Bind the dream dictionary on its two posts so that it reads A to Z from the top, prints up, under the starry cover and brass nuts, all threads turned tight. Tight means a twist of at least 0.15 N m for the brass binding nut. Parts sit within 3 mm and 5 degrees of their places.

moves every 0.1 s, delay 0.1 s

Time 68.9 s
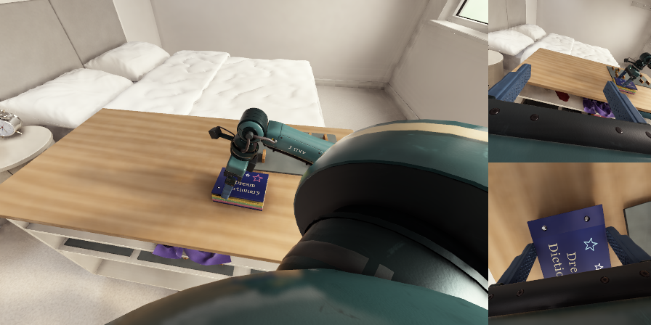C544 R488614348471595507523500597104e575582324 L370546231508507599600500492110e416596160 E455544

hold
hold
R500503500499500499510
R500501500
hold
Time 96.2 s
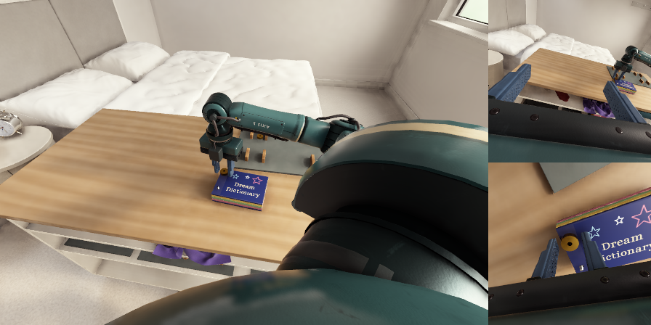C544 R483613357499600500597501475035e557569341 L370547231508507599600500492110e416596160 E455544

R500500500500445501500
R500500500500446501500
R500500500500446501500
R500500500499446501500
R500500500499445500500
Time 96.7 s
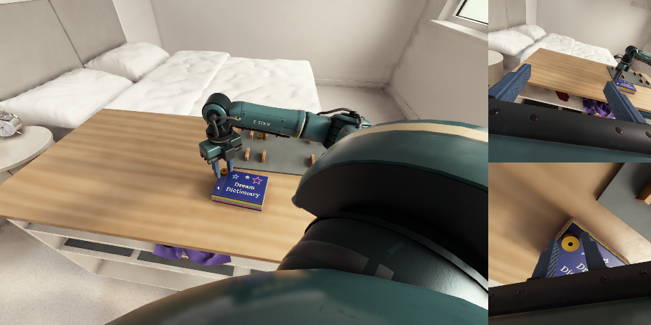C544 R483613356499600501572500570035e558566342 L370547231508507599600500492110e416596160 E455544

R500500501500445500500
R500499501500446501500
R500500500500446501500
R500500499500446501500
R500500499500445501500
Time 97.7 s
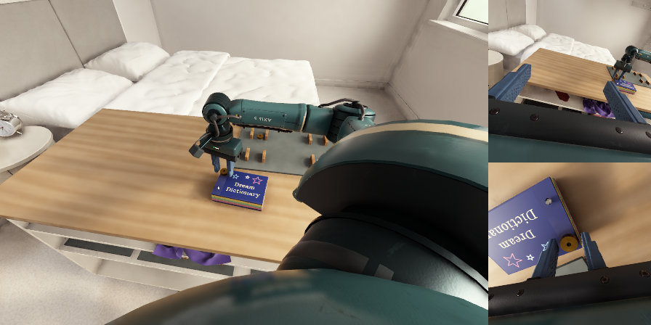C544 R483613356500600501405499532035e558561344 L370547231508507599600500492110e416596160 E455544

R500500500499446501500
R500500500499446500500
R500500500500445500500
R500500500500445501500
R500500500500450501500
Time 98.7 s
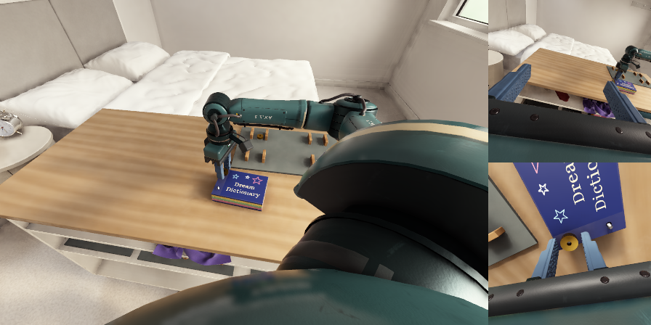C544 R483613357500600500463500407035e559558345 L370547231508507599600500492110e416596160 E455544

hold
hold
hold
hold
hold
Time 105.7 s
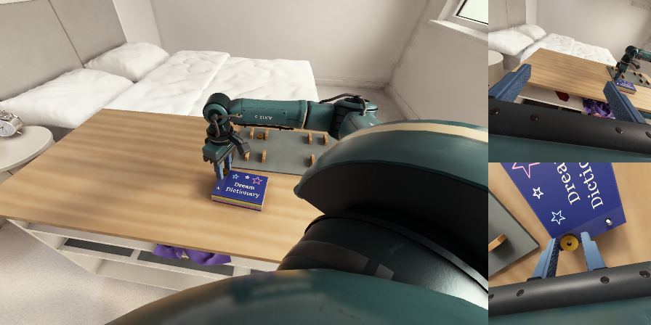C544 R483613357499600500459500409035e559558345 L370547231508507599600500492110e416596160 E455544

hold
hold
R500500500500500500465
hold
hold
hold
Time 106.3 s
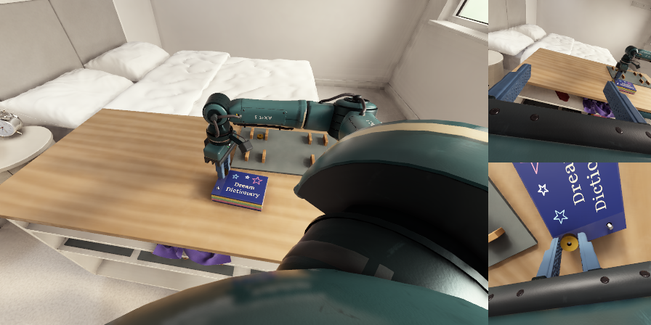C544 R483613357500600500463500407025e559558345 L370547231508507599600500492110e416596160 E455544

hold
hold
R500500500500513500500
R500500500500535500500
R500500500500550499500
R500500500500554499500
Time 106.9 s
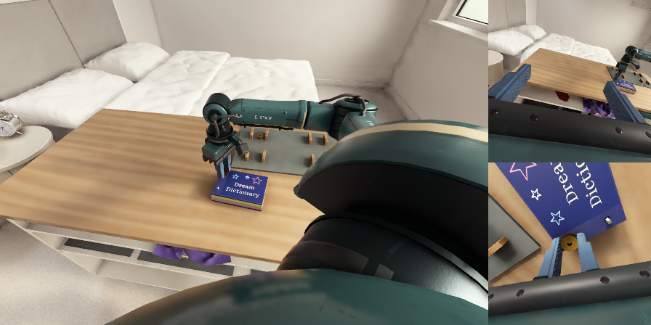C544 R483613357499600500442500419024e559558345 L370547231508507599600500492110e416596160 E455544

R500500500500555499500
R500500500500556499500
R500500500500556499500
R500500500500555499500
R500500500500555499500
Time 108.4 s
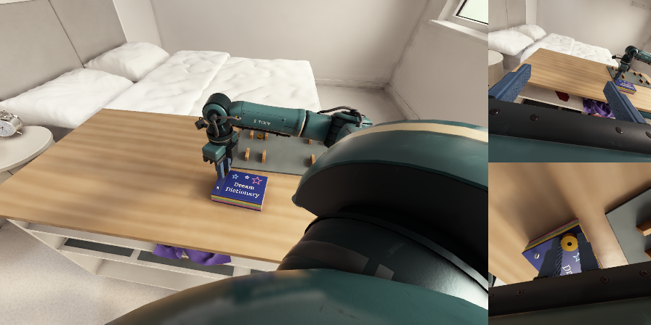C544 R483613356500600500556501583024e558565342 L370547231508507599600500492110e416596160 E455544

R500500500500556499500
R500500500500556499500
R500500500500556499500
R500500500500555499500
R501500500500555499500
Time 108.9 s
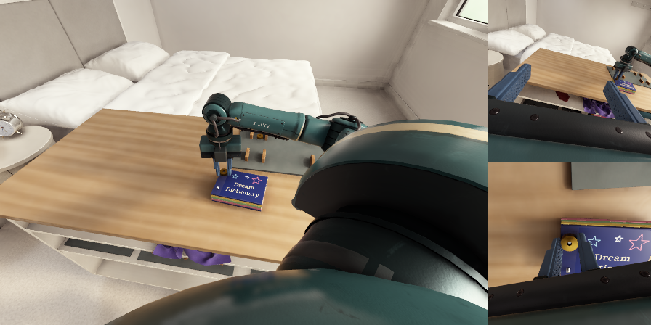C544 R483613356499600500600501493023e557569341 L370547231508507599600500492110e416596160 E455544

R501500500500556499500
R500500500500556499500
R500500500500555499500
R500500500500555499500
R500500499500543499500
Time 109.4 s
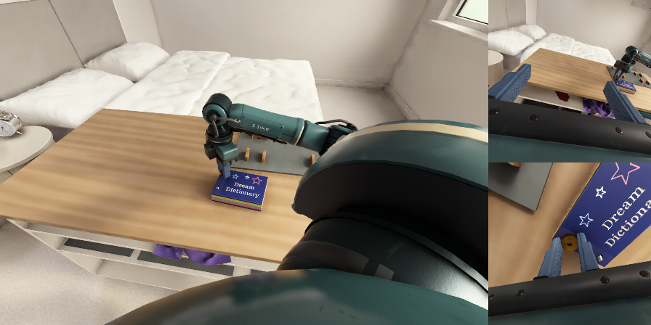C544 R483613357499600500544501410023e556572340 L370547231508507599600500492110e416596160 E455544

R500500499500521499500
hold
hold
R500500500500500500512
hold
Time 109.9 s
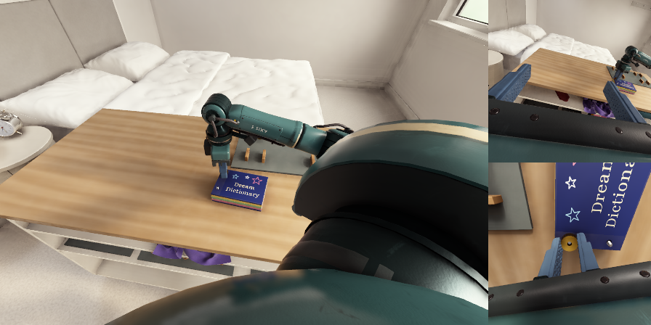C544 R483613357500600501507501400023e555574339 L370547231508507599600500492110e416596160 E455544

hold
hold
hold
hold
R501493500500490500500
R502485503500478501500
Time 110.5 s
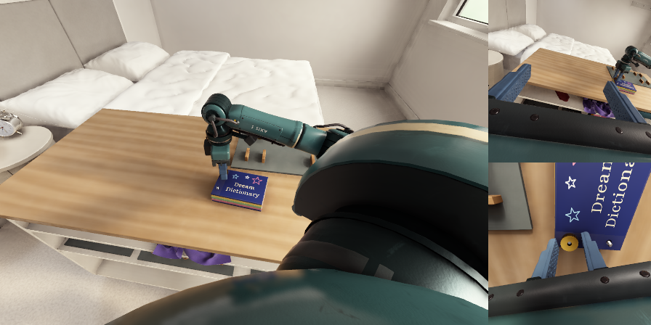C544 R483613357500600500506501400035e555574339 L370547231508507599600500492110e416596160 E455544

R506482511500466501500
R511483520499457501520
R516487528499452500500
R520491534500451501500
R522496538500452501500
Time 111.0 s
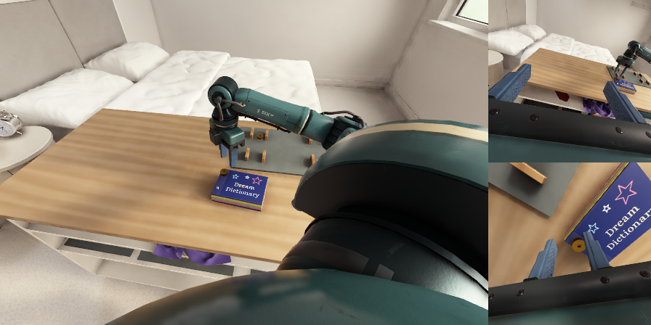C544 R487606364500600500566500425046e558567342 L370547231508507599600500492110e416596160 E455544

R523499539501452501500
R523502539501451501500
R523504539501451501500
R523506539501451501500
R523508539501451501500
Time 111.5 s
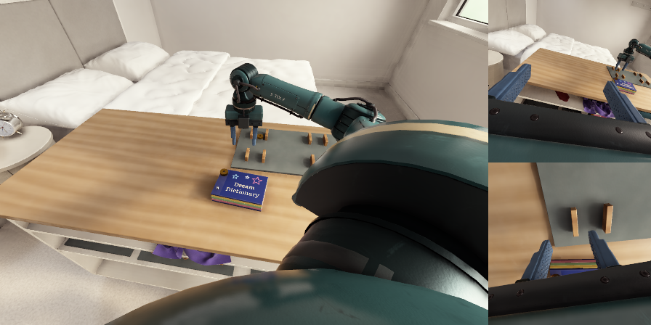C544 R500606385499600500600501506055e562560343 L370547231508507599600500492110e416596160 E455544

R521509538501452501500
R521510536501452500500
R519510532502451500500
R516510527502452501500
R512508521501461501500
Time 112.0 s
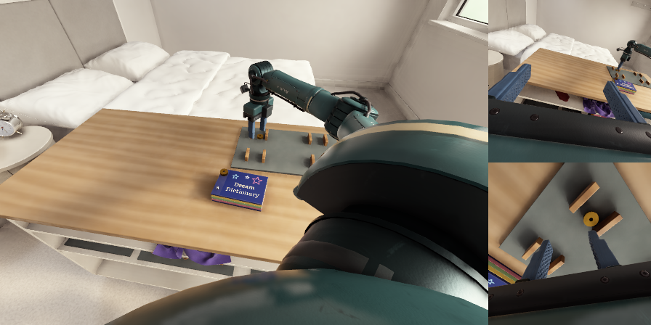C544 R511610405500600500557500582055e558558345 L370547231508507599600500492110e416596160 E455544

R508505515501472500500
R504503508501485500500
R501501502
hold
hold
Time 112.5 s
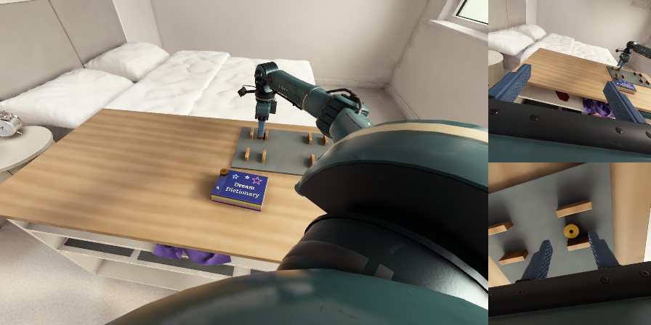C544 R515613412499600500516500599055e554557346 L370547231508507599600500492110e416596160 E455544

R499507502500500499483
R497513504
R497515503500500499500
R500513501
R500512500
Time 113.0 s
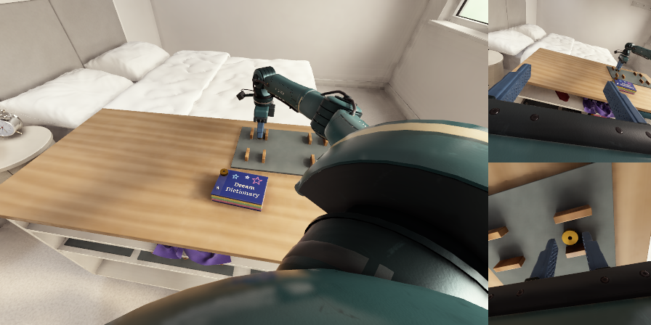C544 R514617413500600500516500599038e551559346 L370547231508507599600500492110e416596160 E455544

R500510500
hold
R500501500
R500500500500500500462
hold
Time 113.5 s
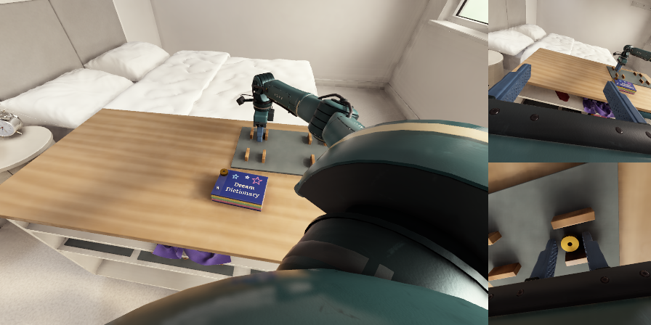C544 R514621413501600500516500599038e550560346 L370547231508507599600500492110e416596160 E455544

hold
hold
hold
hold
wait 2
R500491500
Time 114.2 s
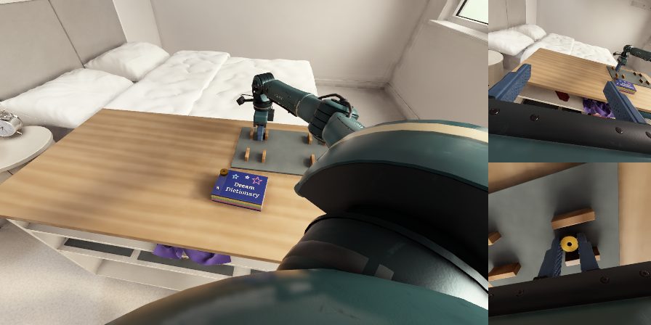C544 R514621413501600500516500599023e550560346 L370547231508507599600500492110e416596160 E455544

R499481499
R497472496
R494468490500498500500
R488473479499489500500
R483483468499478500500
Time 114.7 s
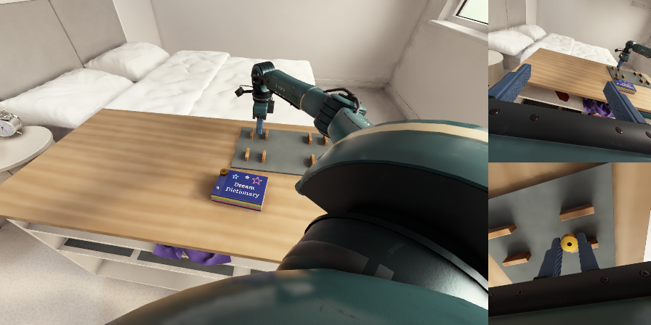C544 R513610411501600501515499599023e553557346 L370547231508507599600500492110e416596160 E455544

R479492460499465500500
R477496457499455500500
R476498455499450500500
R475499455499449500500
R476501455499449500500
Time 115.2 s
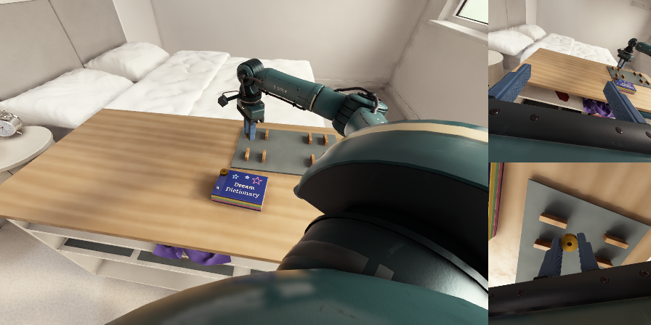C544 R502605390501600501450500587023e562556344 L370547231508507599600500492110e416596160 E455544

R476502455498449500500
R476503455498450501500
R475504455499449501500
R476504456499450500500
R477504457499450500500
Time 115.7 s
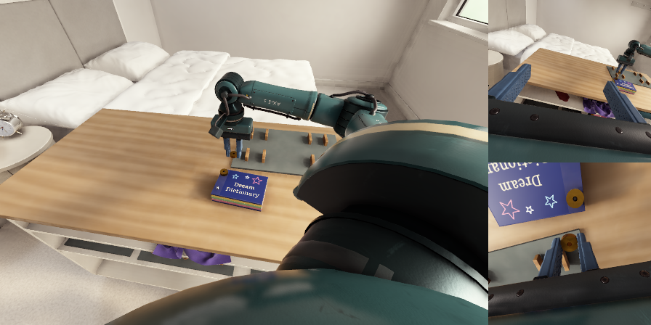C544 R489606366500600500400500509023e562557344 L370547231508507599600500492110e416596160 E455544

R478504461499450501500
R481505465499452500500
R486504473499460500500
R490502482499471500500
R495501491499485501500
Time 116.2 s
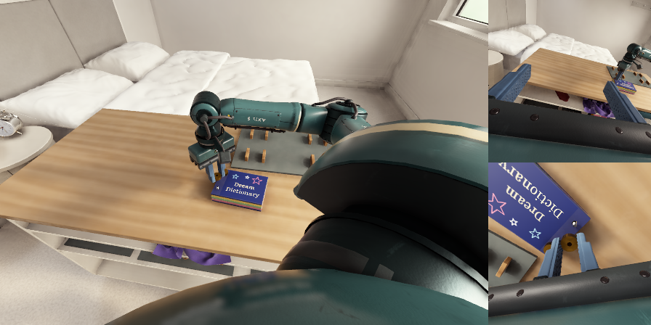C544 R478608346501600500430501429023e554561345 L370547231508507599600500492110e416596160 E455544

hold
R500500500500500500500
hold
hold
R501500500500497500500
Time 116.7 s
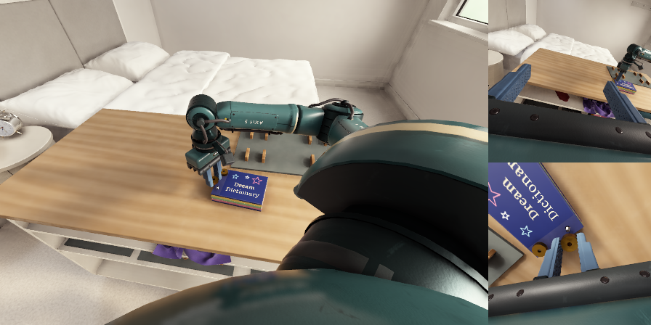C544 R477608344501600500440500420023e553561345 L370547231508507599600500492110e416596160 E455544

R502500500500493500500
R502501499500488500500
R502501498500485500500
R502501498500483500500
R503501498500482500500
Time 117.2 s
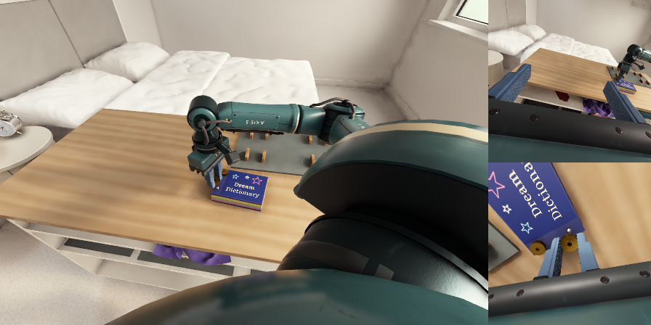C544 R478609343501600500454500411023e554561345 L370547231508507599600500492110e416596160 E455544

R503502499500483500500
R502502499499485501500
R501503499499488501500
R501504499500492500500
R501505499
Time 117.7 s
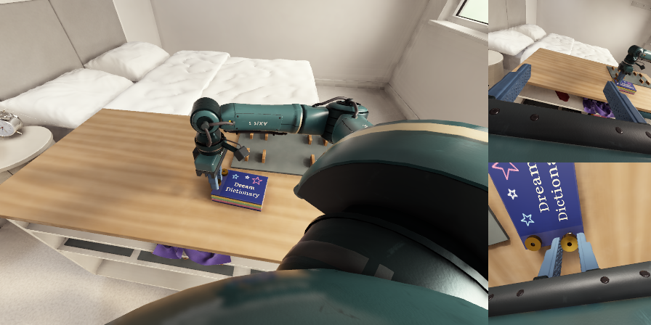C544 R479610342500600500481500402023e555560345 L370547231508507599600500492110e416596160 E455544

R501506500500499500500
R501507500
R500506500
R500504500
hold
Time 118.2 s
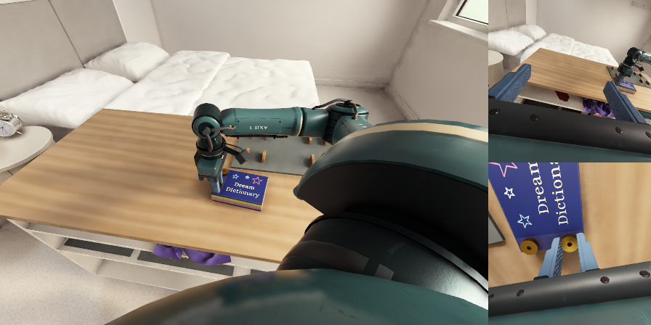C544 R479613342501600500485500401023e555561345 L370547231508507599600500492110e416596160 E455544

hold
R500501500500523500500
R500501500501546499500
R500501500501555499500
R501501500501556499500
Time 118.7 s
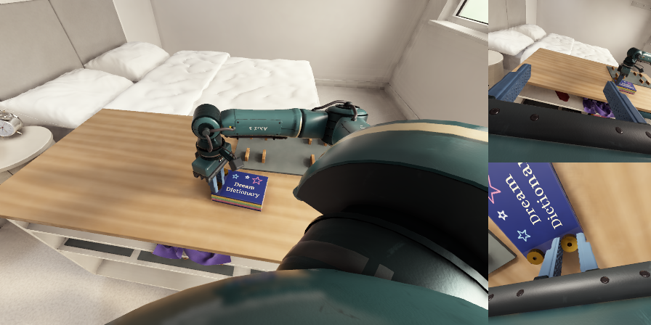C544 R479613342501600500445500417023e555562344 L370547231508507599600500492110e416596160 E455544

R501501500501556499500
R501501500501556499500
R501501500501555499500
R501501500501555498500
R501501500501555498500
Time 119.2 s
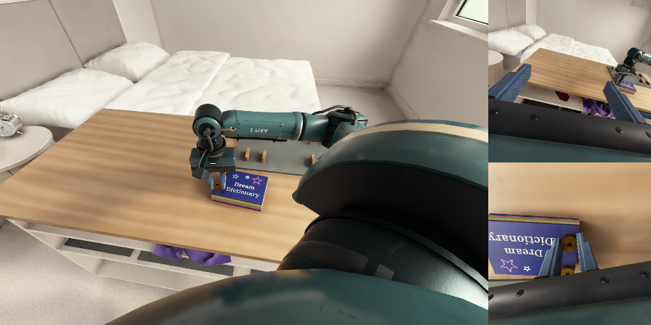C544 R479613342500600500400500506023e556564343 L370547231508507599600500492110e416596160 E455544

R501501500500556499500
R501501500500556499500
R501501500501556498500
R501501499501555498500
R501501499501555499500
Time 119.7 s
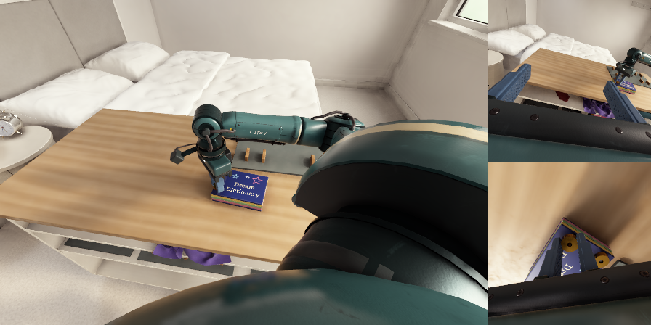C544 R479613342500600500455500589023e555567342 L370547231508507599600500492110e416596160 E455544

R501501499501556499500e498511496
R500501500500556499500
R500501500501555499500
R500501500501555499500e499500500
R500501500501556499500
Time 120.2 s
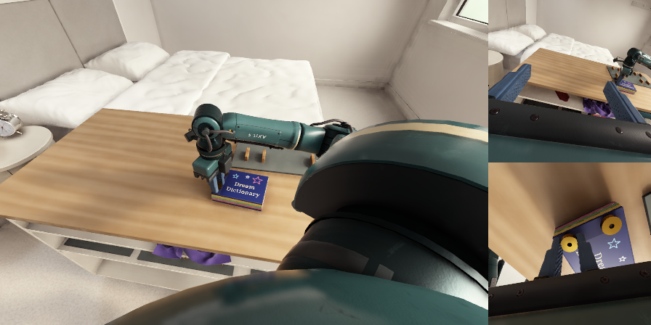C544 R479613342500600500554500584022e554572341 L370546231508507599600500492110e416596160 E455544

R500500500501556499500e498502499
R500500500501555499500e499498501
R500500500501555499500
R500500500501556498500e498499501
R500500500501556498500e498498501
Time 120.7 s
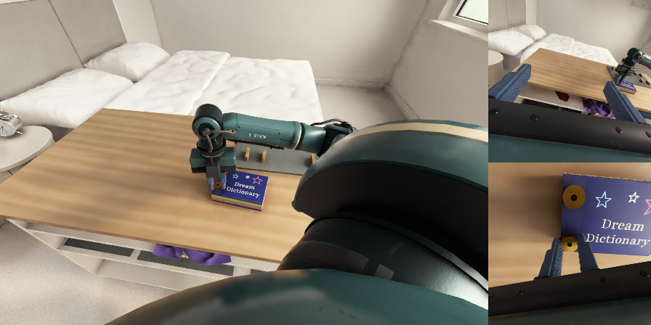C544 R479613342500600500600500496022e555572341 L370546231508507599600500492110e416596160 E455544

R500500500501556499500
R500500500501555499500
R500500500501555498500
R500500500501552499500
R500500500500533499500
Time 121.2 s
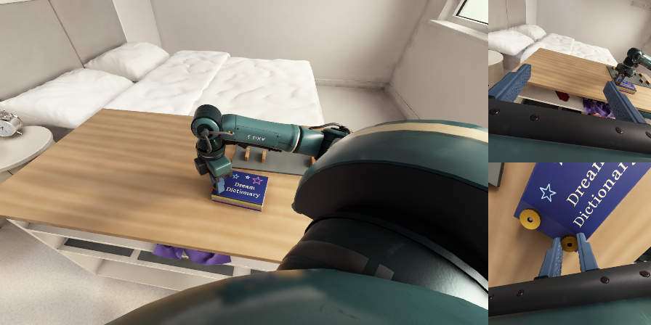C544 R479613342501600500556500417023e554574340 L370547231508507599600500492110e416596160 E455544

hold
R500500500500502500500
hold
hold
R500500500500494500513
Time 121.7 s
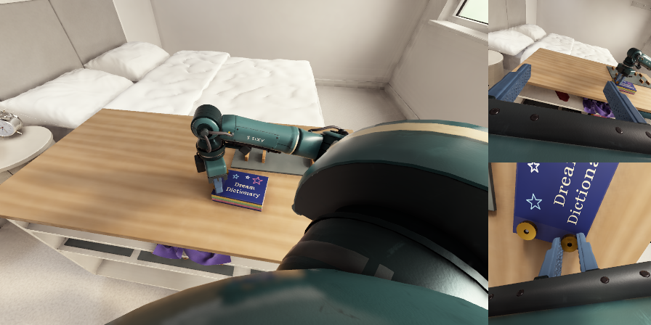C544 R479613342501600500529500404022e553575339 L370547231508507599600500492110e416596160 E455544

R500500500500485500500
R500500500499469501500
R500500500499454501500
R500500500499447501500
R499500500499446501500
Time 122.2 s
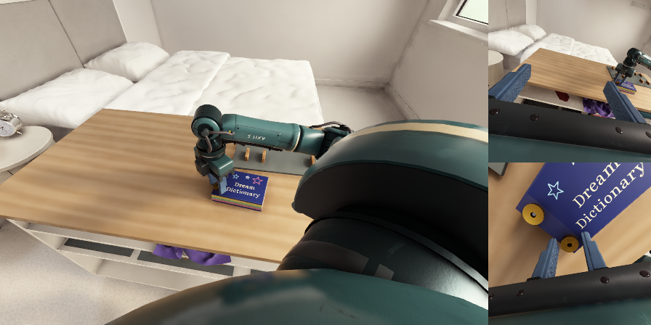C544 R479613342501600500574500433035e554573340 L370547231508507599600500492110e416596160 E455544

R500500500499446501500
R500500501499446501500
R500500500499445501500
R500500500500445501500
R500500500500446501500
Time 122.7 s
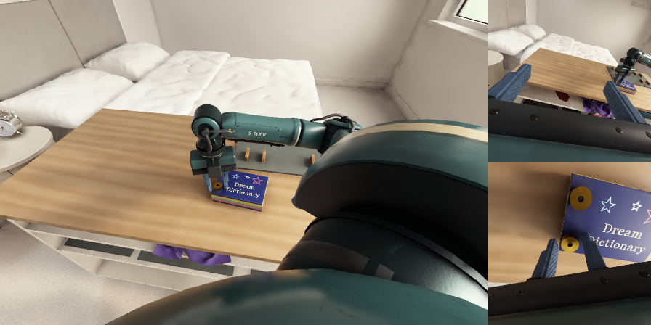C544 R479613342500600500596500528035e555569342 L370547231508507599600500492110e416596160 E455544

R500499500499446501500
R500500500499445500500
R500500500499445500500
R500500500499446501500
R500500500499446501500
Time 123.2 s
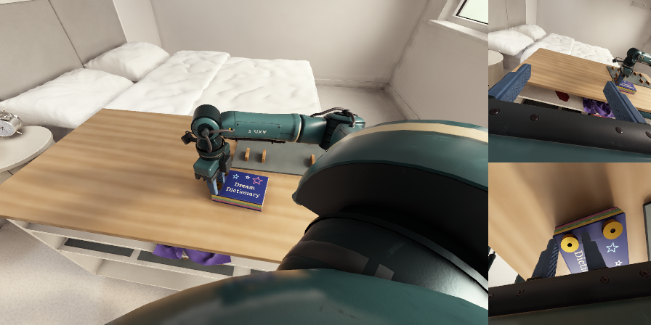C544 R479613342501600500526500597035e555566343 L370547231508507599600500492110e416596160 E455544

R500500500499445501500
R500500500499445501500
R500500500499446501500
R500500500499446501500
R500500500499445501500
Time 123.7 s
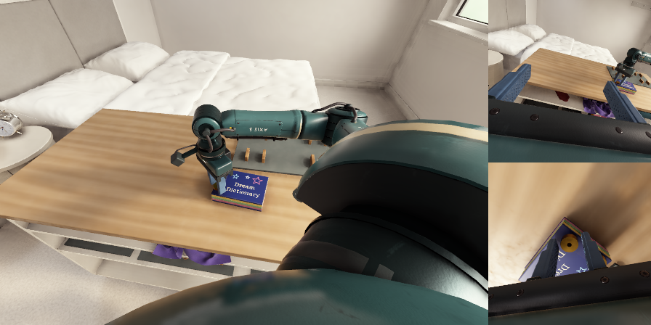C544 R479613342500600500439500579035e555563344 L370547231508507599600500492110e416596160 E455544

R500500500499445501500
R500500500499446500500
R500500501500446500500
R499500500499445501500
R500500500499445501500
